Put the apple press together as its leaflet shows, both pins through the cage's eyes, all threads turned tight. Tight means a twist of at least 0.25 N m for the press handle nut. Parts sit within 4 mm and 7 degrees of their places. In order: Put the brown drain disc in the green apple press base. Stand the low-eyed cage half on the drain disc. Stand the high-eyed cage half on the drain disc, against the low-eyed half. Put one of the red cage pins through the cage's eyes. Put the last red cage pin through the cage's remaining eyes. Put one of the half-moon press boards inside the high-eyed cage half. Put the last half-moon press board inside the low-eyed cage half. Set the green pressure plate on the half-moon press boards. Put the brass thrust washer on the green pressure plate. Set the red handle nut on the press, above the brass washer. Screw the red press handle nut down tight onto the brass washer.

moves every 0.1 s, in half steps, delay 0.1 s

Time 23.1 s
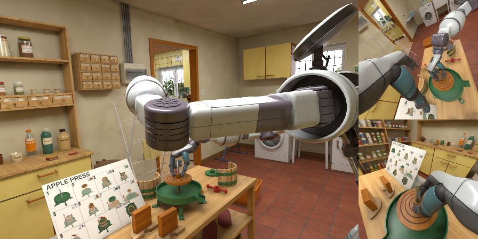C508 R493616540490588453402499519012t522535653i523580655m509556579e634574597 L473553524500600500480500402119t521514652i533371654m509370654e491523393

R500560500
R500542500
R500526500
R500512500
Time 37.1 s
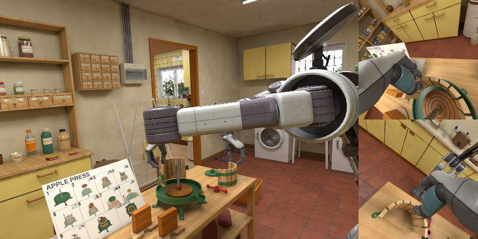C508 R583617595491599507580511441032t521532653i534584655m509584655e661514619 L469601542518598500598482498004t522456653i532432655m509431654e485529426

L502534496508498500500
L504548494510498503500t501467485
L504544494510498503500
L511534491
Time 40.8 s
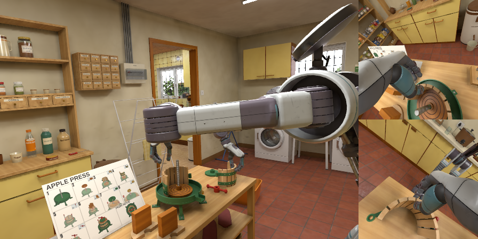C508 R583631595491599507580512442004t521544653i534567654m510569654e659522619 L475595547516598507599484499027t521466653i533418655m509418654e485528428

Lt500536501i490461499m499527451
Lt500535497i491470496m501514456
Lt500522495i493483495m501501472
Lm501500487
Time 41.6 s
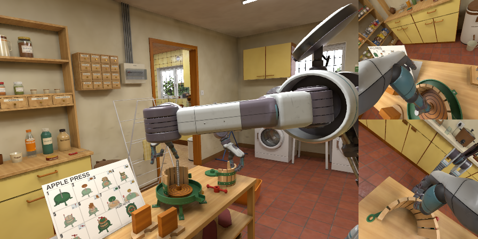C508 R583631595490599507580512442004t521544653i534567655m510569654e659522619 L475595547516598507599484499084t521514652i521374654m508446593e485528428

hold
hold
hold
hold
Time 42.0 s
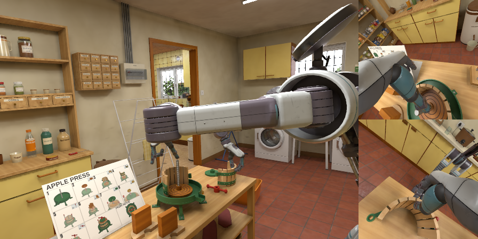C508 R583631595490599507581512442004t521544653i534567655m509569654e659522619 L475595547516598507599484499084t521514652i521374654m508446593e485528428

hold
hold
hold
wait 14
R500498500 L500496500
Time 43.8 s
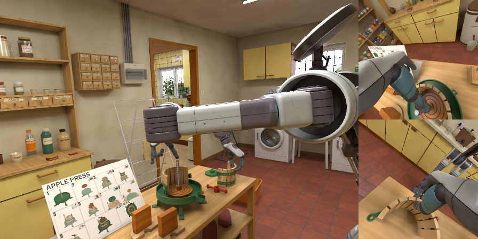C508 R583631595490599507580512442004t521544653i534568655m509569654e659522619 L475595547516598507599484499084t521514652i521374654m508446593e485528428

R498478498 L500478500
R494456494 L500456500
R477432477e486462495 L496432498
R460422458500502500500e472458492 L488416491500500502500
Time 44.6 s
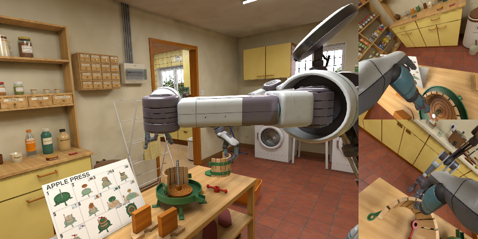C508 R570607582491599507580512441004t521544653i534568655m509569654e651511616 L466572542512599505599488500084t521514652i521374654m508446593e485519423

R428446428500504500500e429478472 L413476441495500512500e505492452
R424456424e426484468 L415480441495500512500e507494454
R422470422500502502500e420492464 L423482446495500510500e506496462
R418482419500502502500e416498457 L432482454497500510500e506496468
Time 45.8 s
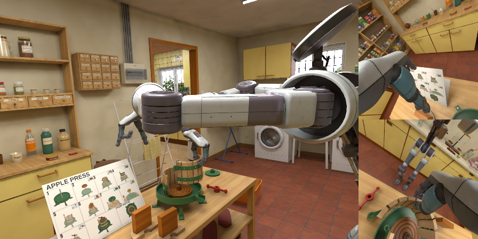C508 R519595531492599507576511436004t521543653i533568654m509568654e599511586 L438564523500600500600500500084t521514652i521374654m508446593e487517409

R458514458e470576468
R479522479e487560483
R494516496e498534496
Re502512502
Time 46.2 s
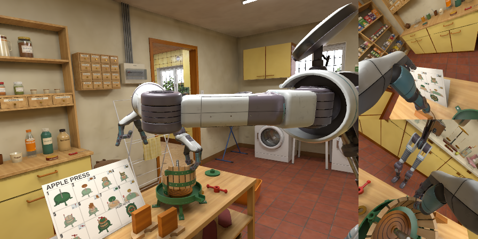C508 R511599523491599507575511435004t521543653i533568654m509568654e592525577 L437564523500600500600500500084t521514652i521374654m508446593e487517408

hold
hold
hold
hold
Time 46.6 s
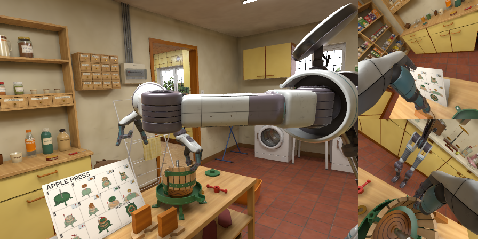C508 R511599523491599507575512435004t521543653i533568654m509568654e592527577 L438564523500600500600500500084t521514652i521374654m508446593e487517409

hold
hold
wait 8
R500502498
R502516498502500500500t504532487i497482492e500524498
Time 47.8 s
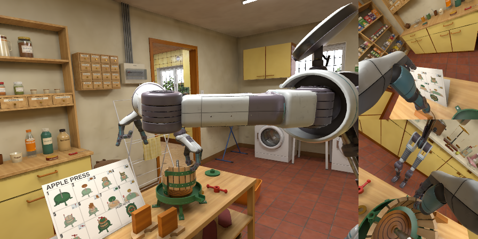C508 R511599523491599507575512435004t521543653i533568654m509568654e592527577 L438564523500600500600500500084t521514652i521374654m508446593e487517409

R504534498e500546498
R502546496502502498500e498546494
R500548500504502498500e496530492
R494534506e495516490
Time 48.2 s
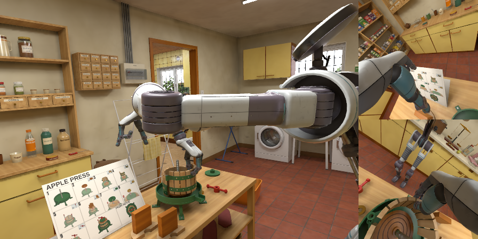C508 R512606523492599508575511435004t521543653i533568654m509568654e592534577 L438565523500600500600500500084t521514652i521374654m508446593e487517409

R487520509e493508490
R487510509e494504492
R494508508e496504496
R496504506e498500498
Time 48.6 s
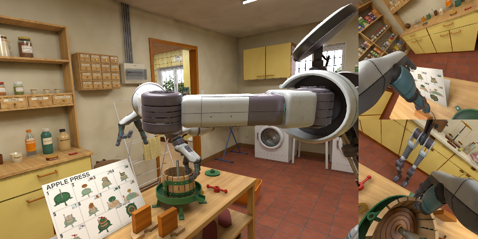C508 R510612525493599509575512435004t521543653i533568654m509568654e591537574 L438564523500600500600500500084t521514652i521374654m508446593e487517409

hold
hold
hold
hold
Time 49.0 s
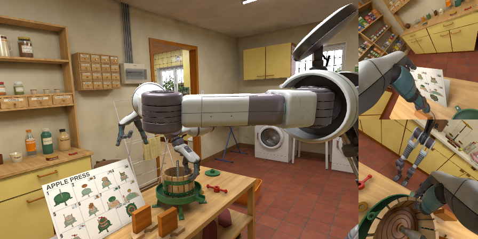C508 R509612525492599509575512435004t521543653i533568654m509568654e590537574 L438564523500600500600500500084t521514652i521374654m508446593e487517409

hold
hold
hold
hold
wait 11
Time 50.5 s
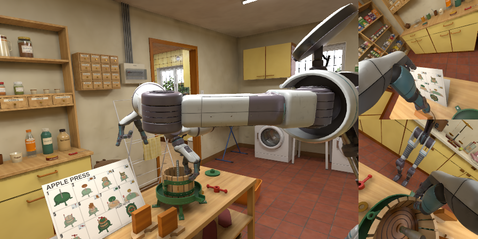C508 R509612525492599510575512435004t521543653i533568654m509568654e590537574 L438564523500600500600500500084t521514652i521374654m508446593e487517409

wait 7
R502500498
R502502496
R502502498
hold
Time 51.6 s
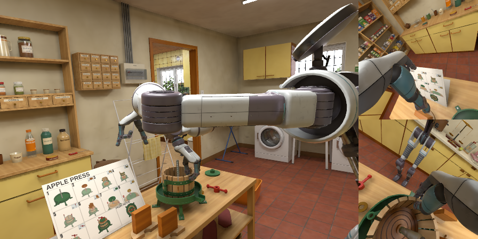C508 R509612525492599510575512435004t521544653i533568654m509568654e591537574 L438564523500600500600500500084t521514652i521374654m508446593e487517409

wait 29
Rt502521493i498488495m499491495
R500500500t500505499i500497499m500498499
Rt500499500i500501500m500501500
hold
Ri499501500m500501500
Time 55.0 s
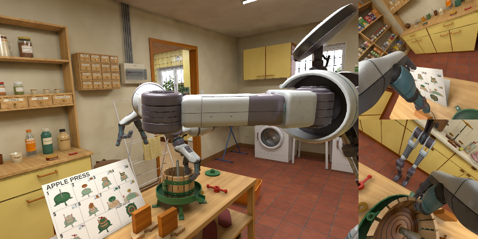C508 R509612525492599510575512435008t521541653i533569655m509569654e591537574 L438564523500600500600500500084t521514652i521374654m508446593e487517409

R500498500t500500499i500501500m500501500
R502480498t500498499i500504500m500504500
R506460492t500494500i500509500m500508500
R527452475t501491500i500511500m500510500
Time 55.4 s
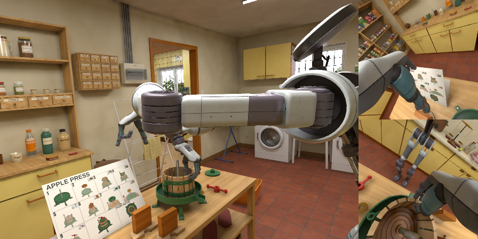C508 R510609525492599510575512435013t521539653i533571654m509572654e591536575 L438564523500600500600500500084t521514652i521374654m508446593e487517409

R548456459t501494500i501508500
R552466457t500499500
R544476464
R525490479i500501500m500501500
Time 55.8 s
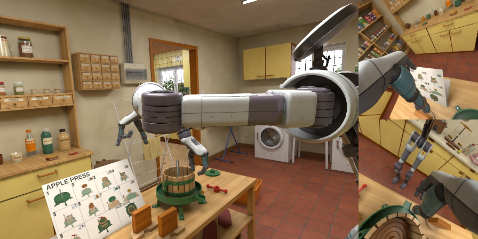C508 R519601517491599510575513435028t521533653i534581654m509581654e594532580 L438564523500600500600500500084t521514652i521374654m508446593e487517409

hold
R500502500
hold
hold
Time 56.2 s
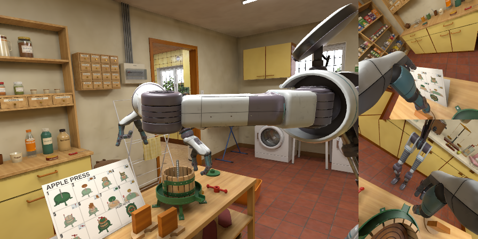C508 R521600515492599510575513435028t521534653i533582654m509582654e595531581 L438564523500600500600500500084t521514652i521374654m508446593e487517409

hold
hold
hold
hold
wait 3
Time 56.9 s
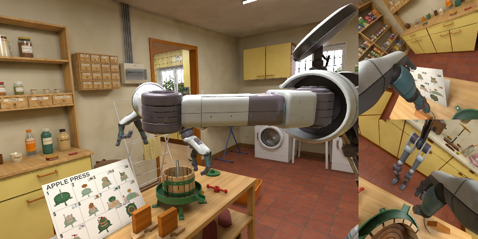C508 R521600515492599510575513435028t521534653i533582654m509582654e595531581 L438564523500600500600500500084t521514652i521374654m508446593e487517409

hold
R504480504 Lt500491502i500504501
R513462515498500498500 L502502504t500487502i500507501
R536466538 L511510519500508500500t500486501i500509500
R559484559496502496500 L524524539500518500500t500488500i500507499
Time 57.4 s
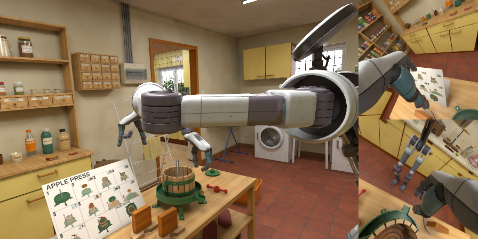C508 R523595517493599509575512435028t521534653i533582654m509582654e596529582 L438565523500600500600500500069t521504654i522383656m508446593e487517409

R572494578494502496500 L539540562500528500500t500490500
R576498582494500496500 L548548583500538502500t500490500i500505499e494514532
R578502582494500494500 L553556589502542502500t500490500i500507500e494514540
R578500580494500494500 L555558591502544500500t500490500i500509500e494518544
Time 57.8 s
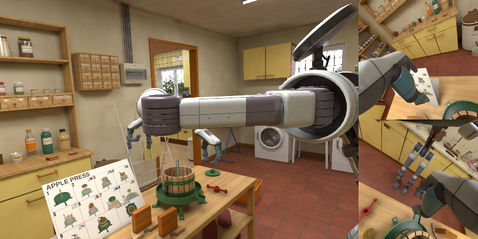C508 R539594534495600506575508434028t521534653i533582654m509582654e611529596 L446574538500600500597500477052t521491653i522390655m508446593e486519414

R578500580494500494500 L555560589502544500500t500490500i500510500e495522548
R578500580494500494500 L555560591502544500500t500491500i500511500e497524554
R572500576 L557558593502544500500t500491500i500511500e499524556
R562502566496500496500 L557562593502544498500t500491500i500511500e499526560
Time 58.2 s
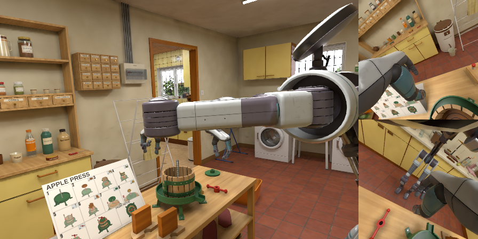C508 R555593551498600502575503434028t521534653i533582654m509582654e630530608 L458586557500600500585500447034t521479653i522403655m508446593e485523425

R545500551 L555562593502544500500t500501500i500502500e500528564
R530500534498500496500 L553562593502544500500t500493498i501510498m500500499e504530566
R513498515 L555558593502544500500t500500499i500503500m500499500e508528571
L555558591502544500500t500497500i500504500e510528573
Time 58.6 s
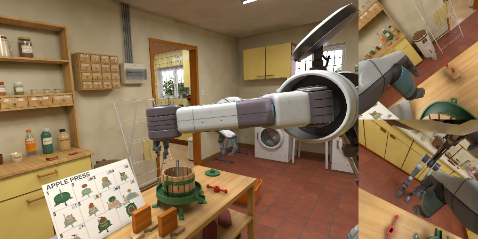C508 R565593560500600500575500434028t521534653i533582654m509582654e642530613 L471599577500600499563500422022t521472653i522413654m508446592e485529439

L555562591502544500500t500498501m500500501e514532577
L553560591502542500500e518532579
L551556587502540500500t501491498i502511498m500500499e520530579
L546552577502536500500t500499500i500501500m500500501e522532573
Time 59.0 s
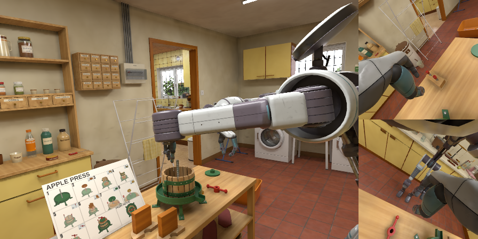C508 R564593560500600500575500434028t521534653i533582654m509582654e643529613 L483612596500600499535499407019t521470653i522415655m508446593e488535456

L531546552502524500500m500500501e519528551
R500498500 L514534529502512500500m500500501
L504522508502506500500
Li500499500
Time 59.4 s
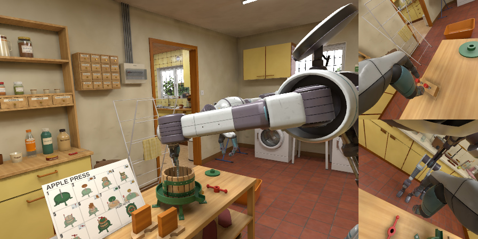C508 R565593560500600500575500434028t521534653i533582654m509582654e643529613 L488621606500600499520500402018t521469653i523416655m509446593e493540468

hold
hold
hold
hold
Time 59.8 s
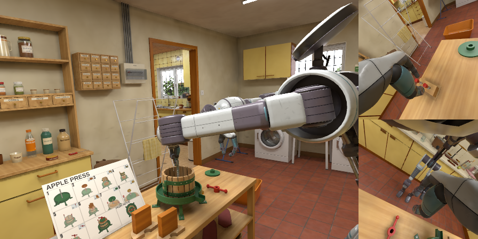C508 R565593560500600500575500434028t521534653i533582654m509582654e643529613 L488621606500600500520500402018t521469653i523415655m509446593e493541468

hold
L500516500t500498500i500501500
L500534502t500495500i500504500
L502548502t500495500
L502546502t500495500i500504500
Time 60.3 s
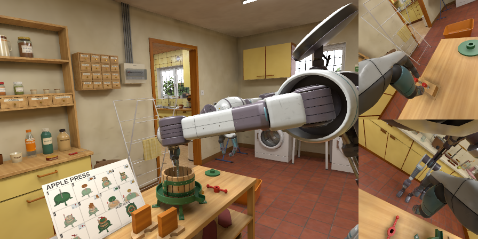C508 R565593560500600500575500434028t521534653i533582654m509582654e643529613 L488624606500600500520500402016t522467653i523416655m509446593e493543469

L500540500t500496500i501504500
L500530500t500496500i501504500e504508506
L500516500t500496500i501504500
R500500500 L500504500t500496500i500504500
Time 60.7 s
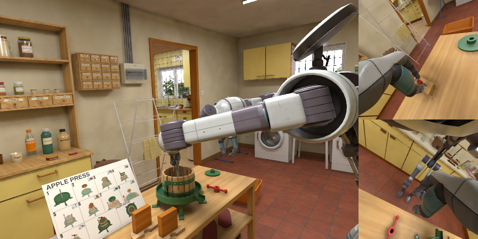C508 R565593560500600500575500434028t521534653i533582654m509582654e643529613 L489633607500600500520500402008t522462653i524421655m509446593e495547470

Lt500496500i500504500
Lt499496500i500504500
Lt500498499i500502499m500500499
Lt500492497i501508497m500500497
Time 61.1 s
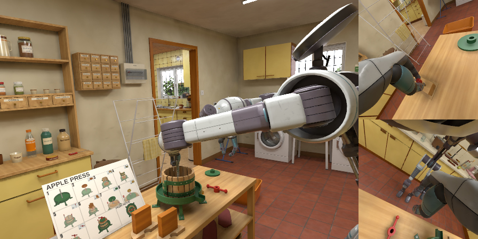C508 R565593560500600500575500434028t521534653i533582654m509582654e643529613 L489633607500600500520500402002t522458654i524425655m509446593e495547470

Lt501487495i502513495m500501496
Lt501486496i502514496m500501496
Lt502486496m500500496
Lm500500496
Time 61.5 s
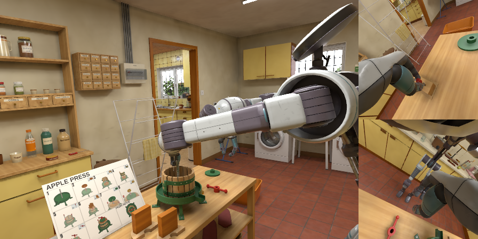C508 R565594560500600500575500434028t521534653i533582654m509582654e643529613 L489634607500600500520500402000t521457653i524426654m509446590e495547470

L500498500m500500496
L500482500m500500496
L500460500
L500440500m500500496
